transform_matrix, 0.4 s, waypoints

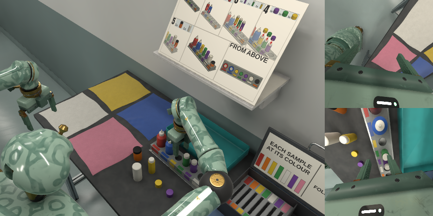R 616 -179 129, 0 0 -100, 94 -34 0, 46. L 438 331 222, 0 -1 -100, 100 0 0, 110. Base. Camera -45 -443 962, 67 35 -66, 46 -89 0
right matrix: 0.337 0.941 -0.002 0.616 0.941 -0.337 0.004 -0.179 0.003 -0.003 -1.000 0.129; gripper: 0.046
left matrix: 0.003 1.000 -0.002 0.438 1.000 -0.003 -0.008 0.331 -0.008 -0.002 -1.000 0.222; gripper: 0.110
base: 0.000 0.000 0.000

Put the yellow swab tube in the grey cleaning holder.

right matrix: 0.337 0.941 -0.005 0.562 0.941 -0.337 0.003 -0.093 0.002 -0.006 -1.000 0.125
left matrix: 0.003 1.000 -0.002 0.438 1.000 -0.003 -0.008 0.331 -0.008 -0.002 -1.000 0.221
